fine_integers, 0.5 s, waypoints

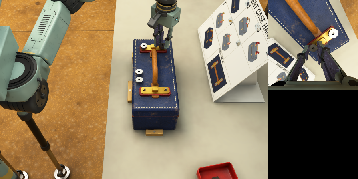R 677 214 970, 0 0 -100, -72 69 0, 22. Base. Camera 521 -524 1639, 4 62 -78, 100 -8 -1
67693,21365,97021,12332,-28878,23,2243,0,0,0

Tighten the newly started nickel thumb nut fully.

67592,21342,97017,-2521,-31297,24,3260,0,3,0
